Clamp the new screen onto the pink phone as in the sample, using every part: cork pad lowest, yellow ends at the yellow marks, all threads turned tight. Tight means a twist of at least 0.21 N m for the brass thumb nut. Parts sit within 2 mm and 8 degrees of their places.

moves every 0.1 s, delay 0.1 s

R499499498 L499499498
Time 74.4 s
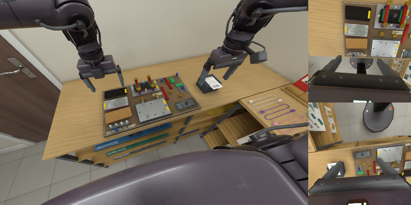C553 R562574331500600500404500473110e602495266 L451580327500600500596500527110e409502265

R499496498 L499497498
R500489499e498490502 L499490499e501491502
R500482499e499481503 L500482499e501483502
R499478498e498478503 L500477498e501479502
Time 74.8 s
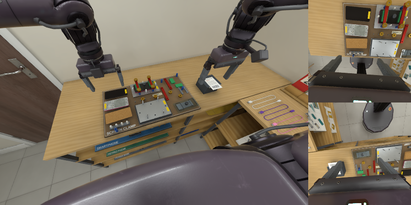C553 R562573331500600500404500473110e602496266 L451580327500600500596500527110e410503265

R499478497e498479502 L499478497e501480501
R499481498e499480503 L499482498e501482502
R500489499e499487504 L499491499e501489503
L499498499
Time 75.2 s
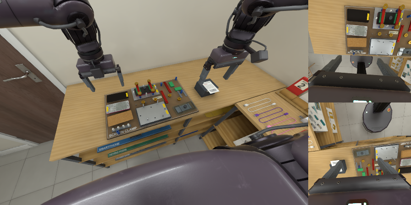C553 R562574331500600500404500473110e602495266 L451580327500600500596500527110e410502265

R499500499
hold
hold
hold
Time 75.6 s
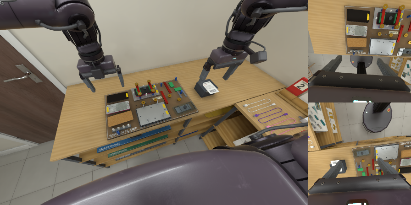C553 R562574331500600500404500473110e602495266 L451580327500600500596500527110e409502265

B502496501
B507486502
B513473504
B518462506
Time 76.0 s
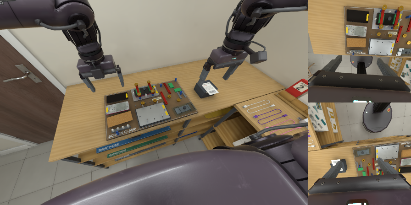C553 R562573331500600500404501473110e604495268 L451580328501600500596499527110e412502267

B522455507
B523452507
B522454506
B518461506
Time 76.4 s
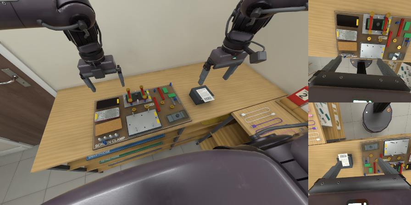C554 R562574331499600499404499473110e601495265 L451580327500600499596501527110e408502264

B513472504
B507485503
hold
hold
